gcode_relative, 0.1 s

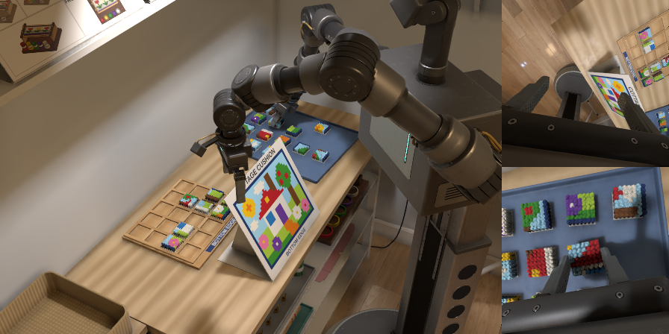R 158 -812 46, 30 -32 -90, -73 -69 0, 49. L 536 -20 435, 0 0 -100, 0 -100 0, 110. Base. Camera 786 1043 1330, -21 -76 -61, -96 29 -3

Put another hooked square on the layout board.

T1 G91 G1 X7.3 Y6.4 Z5.0 A1.1 B1.1 C0.0 S39.4
